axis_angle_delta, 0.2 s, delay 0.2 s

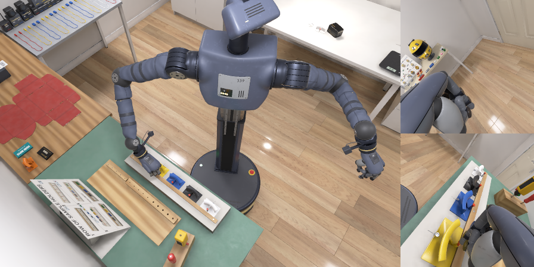R 292 -347 85, 1 1 -100, 49 87 1, 0, tips 21 44 80, 18 42 122, 6 44 74, -10 40 66, -22 39 60. L 299 570 341, 1 0 -100, -75 -67 0, 0, tips 21 -44 80, 18 -47 124, 6 -44 74, -10 -40 66, -22 -38 60. Base. Camera 897 37 1444, -53 -12 -84, -17 98 -3

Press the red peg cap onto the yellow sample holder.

right position: -0.4 -0.8 -1.1; rotation: -0.92 0.29 0.25 0.7; thumb: 0.0 0.0 0.0; index: -0.2 0.8 0.3; middle: 0.0 0.0 0.0; ring: 0.0 0.0 -0.1; little: 0.0 0.0 0.0
left position: 0.3 -0.4 0.2; rotation: 0.85 0.53 0.01 0.2; thumb: 0.1 0.0 0.0; index: -0.1 -0.2 0.1; middle: 0.0 0.0 0.0; ring: 0.0 0.1 0.0; little: 0.0 0.0 0.0
base: 0.0 0.0 0.0
